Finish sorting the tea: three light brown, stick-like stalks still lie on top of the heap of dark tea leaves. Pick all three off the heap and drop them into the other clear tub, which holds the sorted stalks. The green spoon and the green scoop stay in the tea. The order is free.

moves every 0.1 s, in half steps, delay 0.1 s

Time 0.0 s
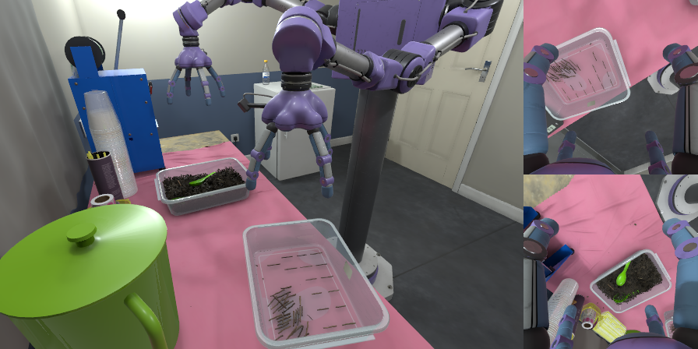C527 R436555524500600500554500416195t500390679i609500679m500609679r391500679 L517570390500600500446500584195t500610679i610500679m500390679r390500679

hold
Rt500509504i495500502m500495502r505500502
Rt500544512i477502509m500477509r523501509
Rt500583508i450504512m499450512r550502512
Rt500610488i439505510m499439510r561503510
Rt500594472i443504503m499444503r556503503
Rt500556474i465502499m500465499r535502499
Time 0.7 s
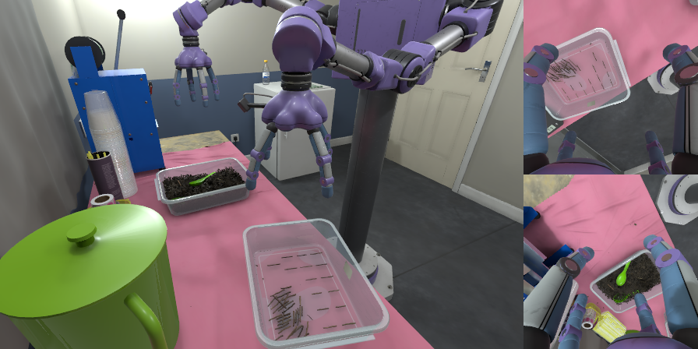C527 R436555524500600500554500416081t500469689i570503691m499570691r430502691 L517570390500600500446500584195t500610679i610500679m500390679r390500679

Rt500521486i488501499m500490499r511501499
Rt500506495i498500499m500497499r503500499
Rt500496503i494498490m500493490r507499490
Rt500487509i491496469m501486468r514497468
Rt500481512i497495448m501495449r505497449
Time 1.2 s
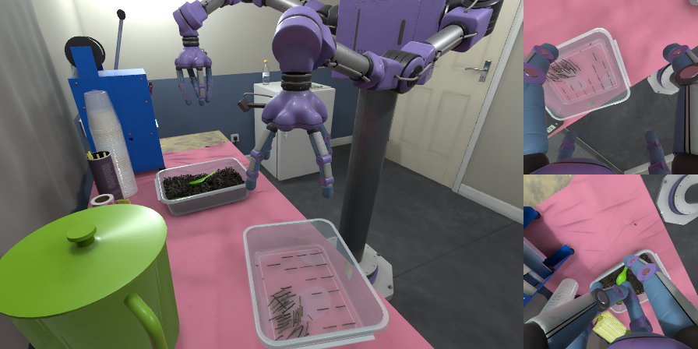C527 R436555524500600500554500416000t500524664i535505689m499536689r465503689 L517570390500600500446500584195t500610679i610500679m500390679r390500679

Ri505496453m501504455r495497456
Rt500483511i509498472m501496464r488499472
Rt500490506i506500494m500505491
Rt500494504i503500497m500504496
Rm500501498r501500500
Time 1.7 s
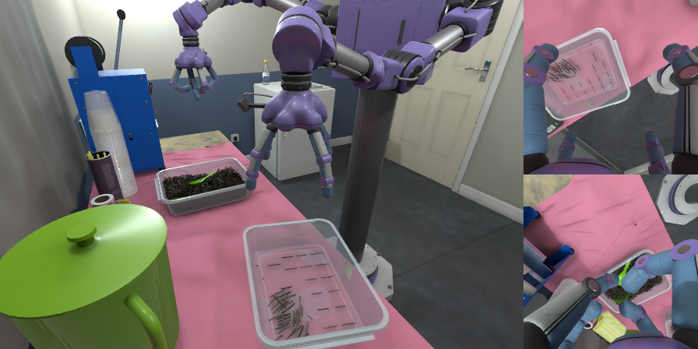C527 R436555524500600500554500416007t500504676i533500634m500531635r468500634 L517570390500600500446500584195t500610679i610500679m500390679r390500679

Rt500489504m500495502r505500502
Rt500489504m500495502
Rt500489504m500495502r505500502
Rt500489503m500495502r505500502
Rt500489503m500495502r505500502
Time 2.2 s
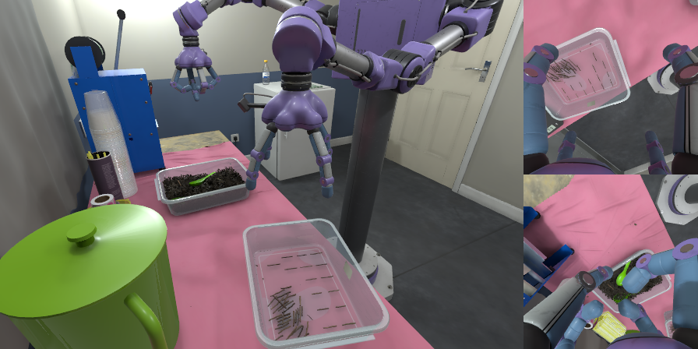C527 R436555524500600500554500416019t500490682i534500632m500529637r471500635 L517570390500600500446500584195t500610679i610500679m500390679r390500679

Rt500489503m500494501r506500501
Rt500489502m500494501r506500501
Rt500489502m500494501r506500501
Rt500493501m500494501r506500501
Rt500499499m500494501r506500501
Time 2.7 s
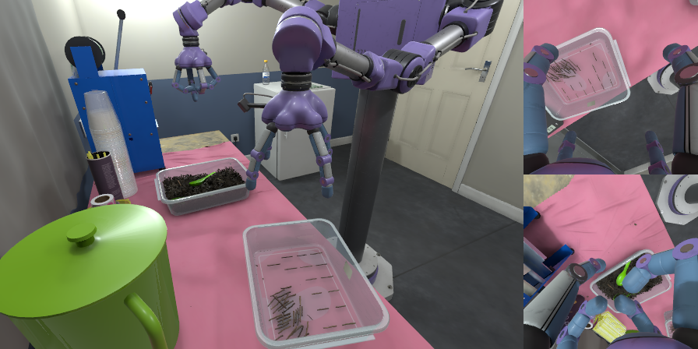C527 R436555524500600500554500416028t500473686i534500632m500521639r479500638 L517570390500600500446500584195t500610679i610500679m500390679r390500679

Rm500494501r506500501
Rt500503498m500494501r506500501
Rt500504498m500494501r506500501
Rt500505497m500494500r506500500
R500502500t500505497m499494500r506501500
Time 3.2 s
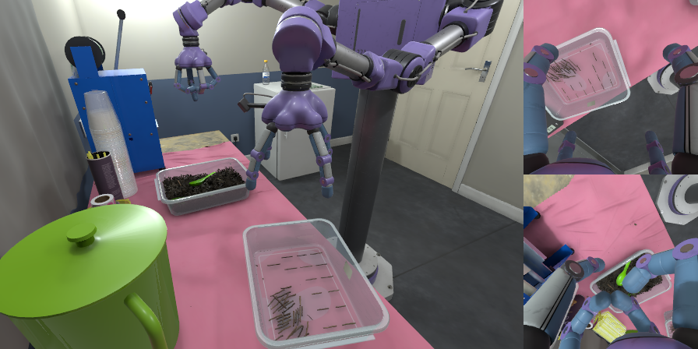C527 R436555524500600500554500416020t500474685i534500632m501513642r487499640 L517570390500600500446500584195t500610679i610500679m500390679r390500679

R499506501499504501500t500505497m499494500r506501500
R497514503500508503500t500505497m498494500r506502500
R497520503498512504500t500505497m498494500r506502500
R497526503497514505500t500505497m497494500r506503500
R497532503494518505500t500504497m497494500r506503500
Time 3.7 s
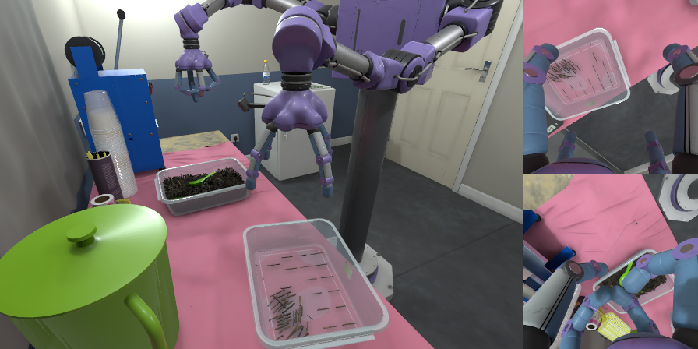C527 R435558525498600500550500413008t500482680i534500632m503510646r491497645 L517570390500600500446500584195t500610679i610500679m500390679r390500679

R497538500494520505500m497494500r506503500
R496542496494524508500m497494500r506503500
R497544494492526510500m497494500r506504500
R499546490487530509500m497494500r506504500
R501546483484532509500m497494500r506504500
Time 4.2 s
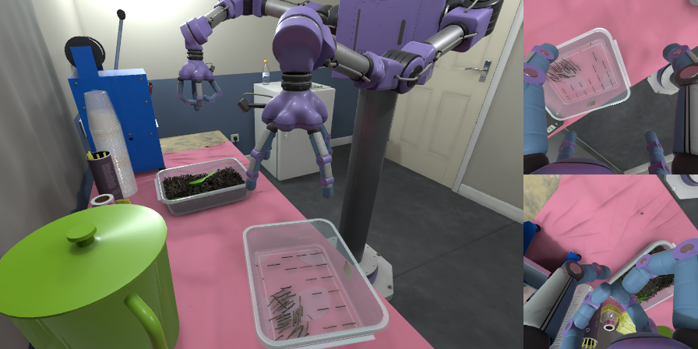C527 R434567524492600495532498405003t500486677i534500632m503508652r492496652 L517570390500600500446500584195t500610679i610500679m500390679r390500679

R503546479484532509500m497494500r506504500
R506544473482532510500m497494500r506504500
R506540468478534509500m496494500r506504500
R508536464474534507500m496494500r506504500
R509532459474534507500m496494500r506504500
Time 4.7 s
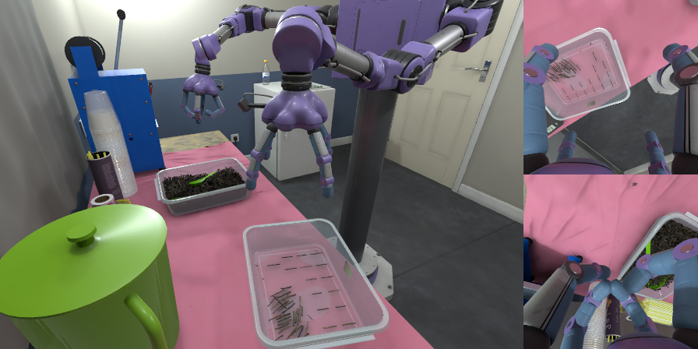C527 R435579518481597483504484401001t500486677i534500632m504507658r494496658 L517570390500600500446500584195t500610679i610500679m500390679r390500679

R511526455471534507500m496494500r506504500
R512520454471532504500m496494500r506504500
R514514453470530503500m496494500
R514508453470528503500t500501500m496494499r506504499
R514504455472526501500t500499501m496495500r506504499
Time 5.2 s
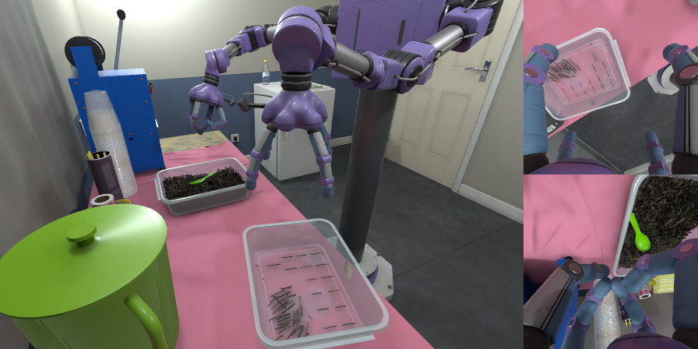C527 R437585506470590467476460412003t500484678i534500632m504507665r495496663 L517570390500600500446500584195t500610679i610500679m500390679r390500679

R514500458473524500500m496496500r506504499
R510498464476522500500m495496501r506504499
R510494467479518500500m495497501r506504499
R508494474480514499500m495498501r506504499
R507494481483512499500m496499502r506504499
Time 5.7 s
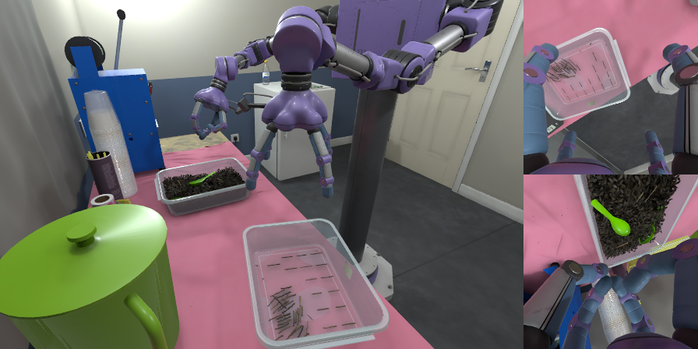C527 R440584496462581456459442430007t500482680i534500632m504508670r495496667 L517570390500600500446500584195t500610679i610500679m500390679r390500679

R505496485489508499500m496499502r506503499
R505498490493504501500m496499502r507503497
R502498496m497500502r508503496
Rm498500502r509503495
Rm499501502
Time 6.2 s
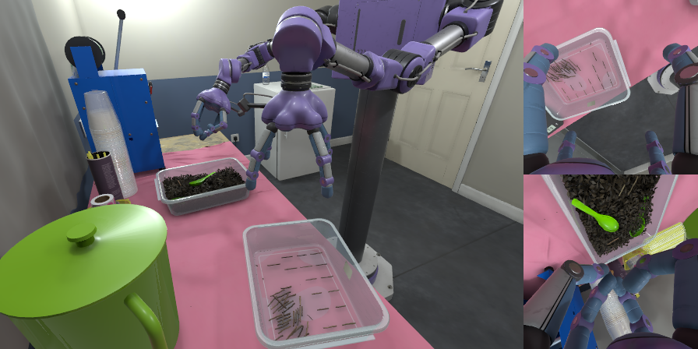C527 R441583492459576451455436438011t500482679i534500632m501513676r502498666 L517570390500600500446500584195t500610679i610500679m500390679r390500679

Rm500502502
hold
R495504497500502500500m500501501 L503500497
R485510486501502499500 L511502488500498500500
R479514476502502496500 L517504480499496499500
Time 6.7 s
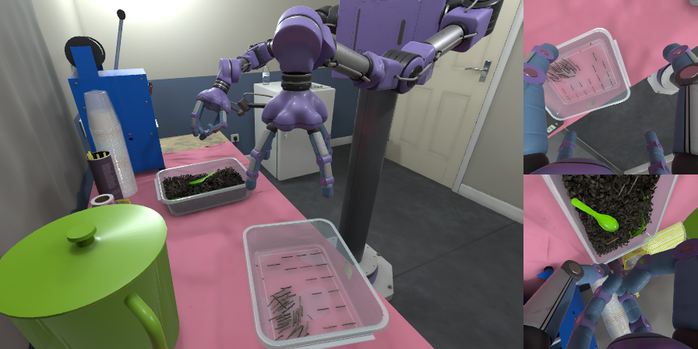C527 R441583492458577451455436438012t500483679i534500632m500515679r509500663 L517570390500600500446500584195t500610679i610500679m500390679r390500679

R475516472505506493500 L524506470499494499500
R475518472509510489500 L532508461497492500500
R475520469514514485500 L542510451496492498500
R472524466517518480500 L551510443496490498500
R468528464520520477500 L556508439496490498500
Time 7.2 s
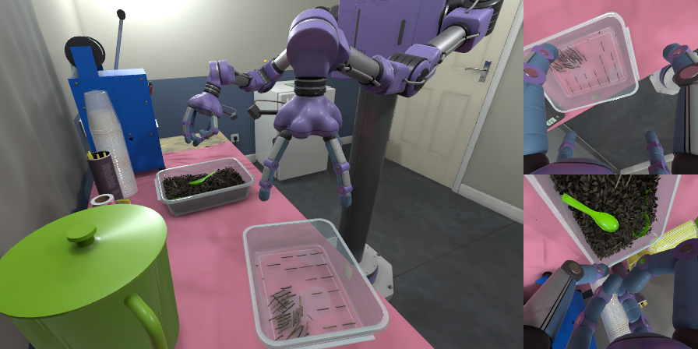C527 R435588486463583458446444438013t500483679i534500632m500515679r509500663 L525572381501600498441502581195t500610679i610500679m500390679r390500679

R467530463521522476500 L561508437495488497500
R467532463521522476500 L563508438495488497500
R468534464522522477500 L564508440495488497500
R469538466522522477500 L567508440495488497500
R472542469522522477500 L565506441495488497500
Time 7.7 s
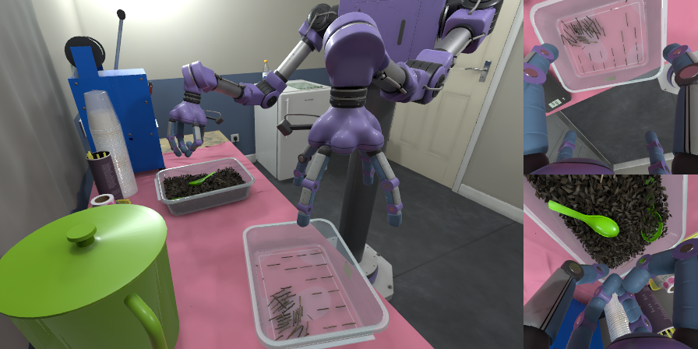C527 R427596477477595479425469441013t500483679i534500632m500515679r509500663 L540574365504600494433507574195t500610679i610500679m500390679r390500679

R473544476521520478500 L565504444495488497500
R481548482515516484500 L569504446493490495500
R486552488509510492500 L571502447493490495500
R492538497 L572500449493490495500
L571500450495488497500
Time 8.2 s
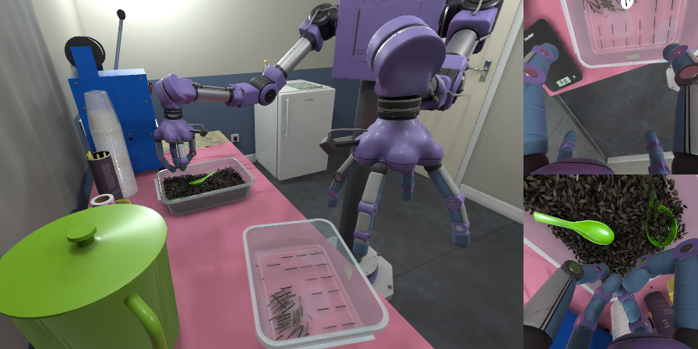C527 R422608471493600495414491450013t500483679i534500632m500515679r509500663 L558575350508599489427513567195t500610679i610500679m500390679r390500679

R497502503 L573498453493488495500
L572496454493490495500
L563498462496492496500
L548498473497494497500
L526498484497496497500
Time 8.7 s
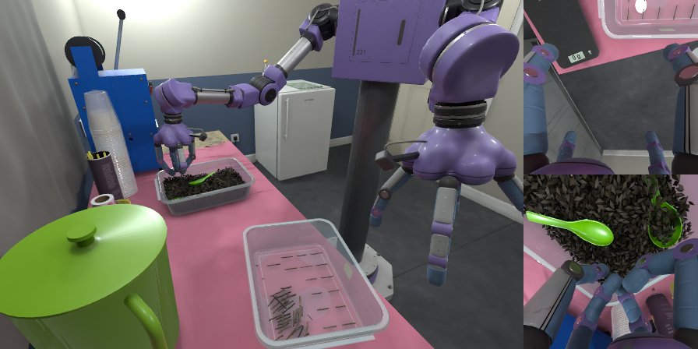C527 R422610471492600496414491450013t500483679i534500632m500515679r509500663 L577575338512598485421518559195t500610679i610500679m500390679r390500679

L510500493
hold
hold
hold
hold
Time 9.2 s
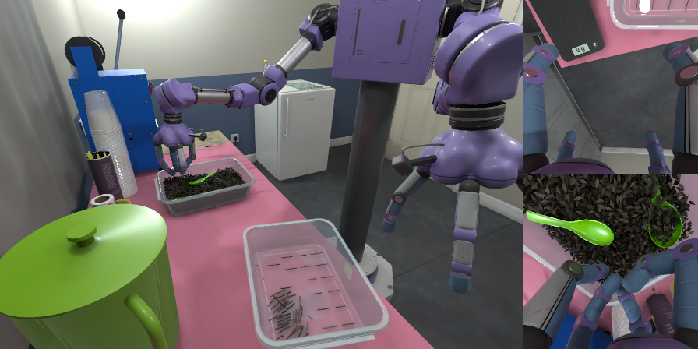C527 R422610471492600496414491450013t500483679i534500632m500515679r509500663 L580575336514598484420520557195t500610679i610500679m500390679r390500679

hold
hold
hold
hold
hold
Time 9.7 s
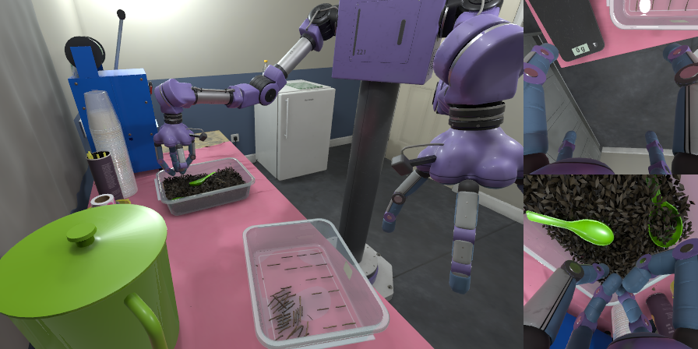C527 R422610471492600496414491450013t500483679i534500632m500515679r509500663 L580575336514598484420520557195t500610679i610500679m500390679r390500679

hold
hold
hold
hold
hold
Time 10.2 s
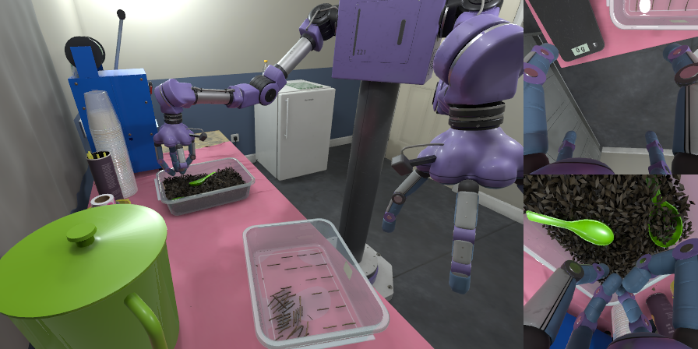C527 R422610471492600496414491450013t500483679i534500632m500515679r509500663 L580575336514598484420520557195t500610679i610500679m500390679r390500679

hold
hold
hold
hold
hold
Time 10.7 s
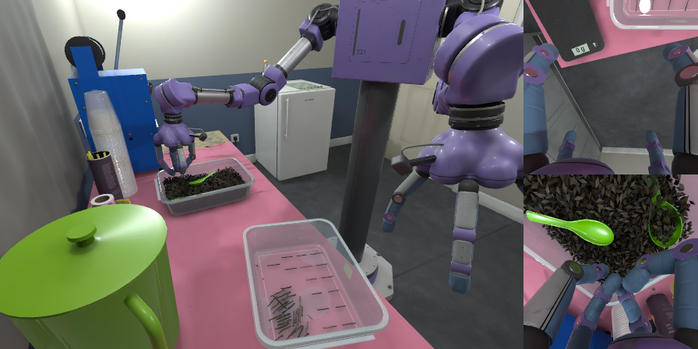C527 R422610471492600496414491450013t500483679i534500632m500515679r509500663 L580575336514598484420520557195t500610679i610500679m500390679r390500679

hold
hold
hold
hold
hold
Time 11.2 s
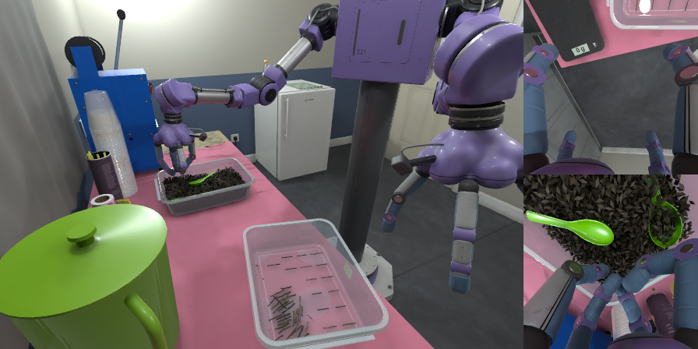C527 R422610471492600496414491450013t500483679i534500632m500515679r509500663 L580575336514598484420520557195t500610679i610500679m500390679r390500679

hold
R513484499
R527470497501496499500
R541468495501484499500
R546474494503472497500
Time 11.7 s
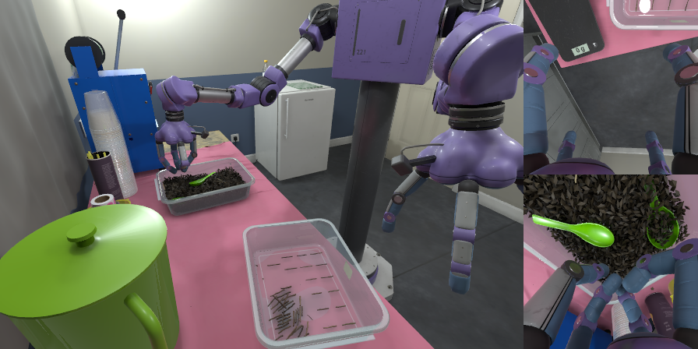C527 R424607471492600496414491449013t500483679i534500632m500515679r509500663 L580575336514598484420520557195t500610679i610500679m500390679r390500679

R548482494504466496500
R550486493503466495500
R553490493503466495500
R553492493503466497500
R551496491503466497500
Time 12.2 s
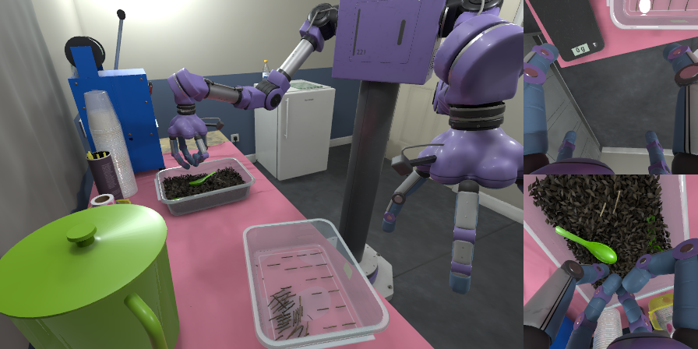C527 R437602469495600496431494428013t500483679i534500632m500515679r509500663 L580575336514598484420520557195t500610679i610500679m500390679r390500679

R553500493504466496500
R551502494504466496500
R553508493504466496500
R550516493504468496500
R546524494504470496500
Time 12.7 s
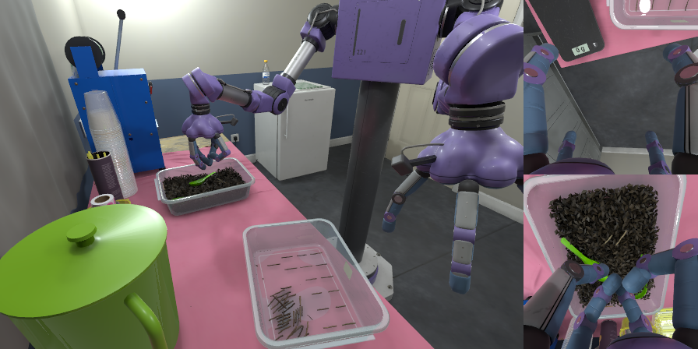C527 R451602468498600498457498410013t500483679i534500632m500515679r509500663 L580575336514598484420520557195t500610679i610500679m500390679r390500679

R536536495503478497500
R524540497
R513528499
R503510500500500500500
hold
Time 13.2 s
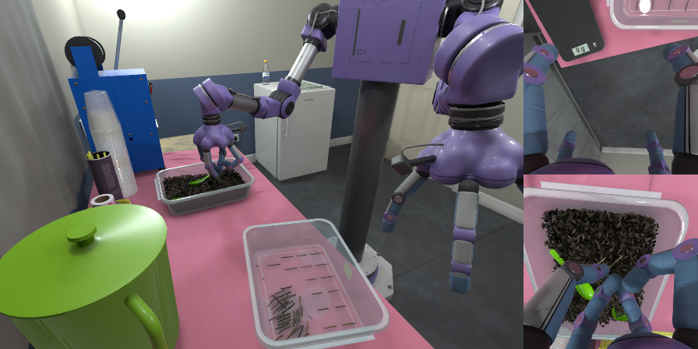C527 R459610467500600500471500404013t500483679i534500632m500515679r509500663 L580575336514598484420520557195t500610679i610500679m500390679r390500679

hold
hold
R520522495
R537540491
R532544493500498500500
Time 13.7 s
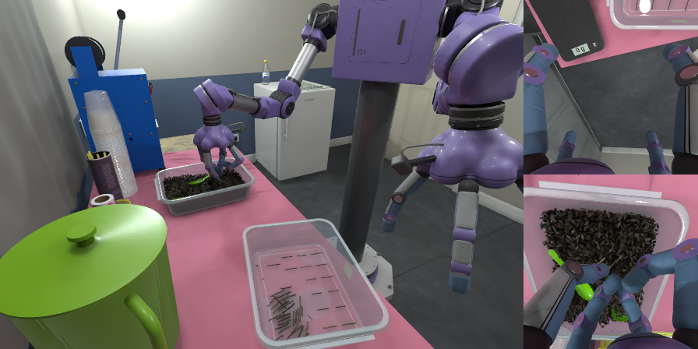C527 R460612466500600500471500404013t500483679i534500632m500515679r509500663 L580575336514598484420520557195t500610679i610500679m500390679r390500679

R511532498
R501526501
R500522500
hold
R500504500
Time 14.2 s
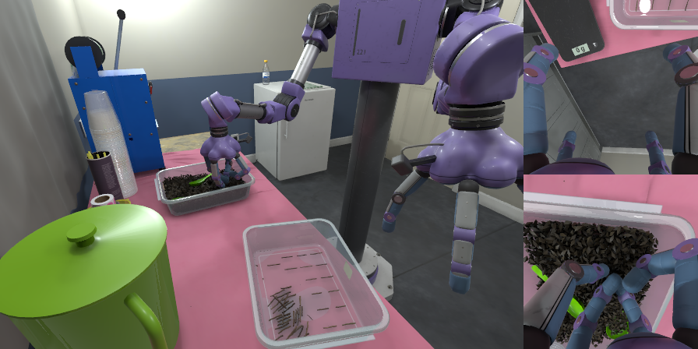C527 R464620465500600500472500404013t500483679i534500632m500515679r509500663 L580575336514598484420520557195t500610679i610500679m500390679r390500679

hold
hold
hold
Rt500503500m500498500
hold
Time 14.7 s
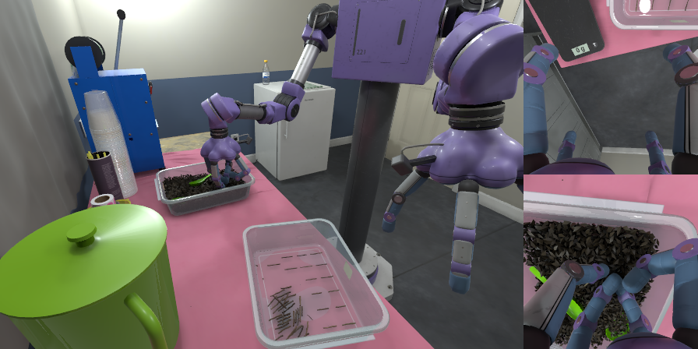C527 R464621465500600500472500404013t500483679i534500632m500515679r509500663 L580575336514598484420520557195t500610679i610500679m500390679r390500679

hold
Rt500503499m500498499
Rt500503499m500497499
hold
Rt500503499
